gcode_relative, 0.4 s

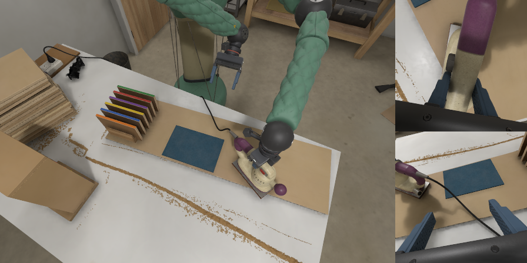R 702 60 1007, 70 -35 -62, -45 -89 0, 90. L 1051 156 949, -1 1 -100, -50 87 1, 34. Base. Camera 1306 -76 1669, -49 1 -87, 8 100 -3

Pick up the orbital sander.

T1 G91 G1 X-2.1 Y0.1 Z1.5
T2 G91 G1 X-41.8 Y19.4 Z25.3 A-0.2 B-0.1 C-14.5 S24.4
